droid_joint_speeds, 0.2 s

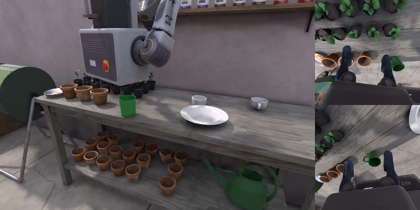R joints 152 -1 73 107 49 -53 29, 254 29 1098, 0 0 -100, 0 -100 0, 72. L joints 170 -18 -43 133 -31 -47 -19, 260 322 1074, 0 0 -100, 0 -100 0, 72. Torso joints 480. Base. Camera -455 -720 1223, 66 65 -38, 70 -71 0

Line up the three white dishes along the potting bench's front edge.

[0.00, 0.00, 0.00, -0.01, 0.00, 0.00, 0.00, 0.00, 0.00, 0.00, 0.00, 0.00, 0.00, 0.00, 0.00, 0.00, 0.000, 0.079, 0.038, 0.47]
